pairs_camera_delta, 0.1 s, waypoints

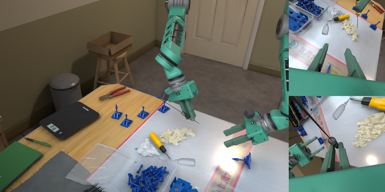R 179 87 964, 37 91 16, -70 17 69, 12. L 295 156 928, -75 43 50, 23 -54 81, 50. Base. Camera 1462, 0 -83 -56

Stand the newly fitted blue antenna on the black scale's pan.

R: position x=-10 y=-8 z=+2 rotation rx=-5.0 ry=-8.3 rz=-0.2 grip=-12 | L: position x=-22 y=-7 z=+8 rotation rx=+0.1 ry=-1.0 rz=-0.3 | base forward=+0 left=+0 turn_left=+0.1
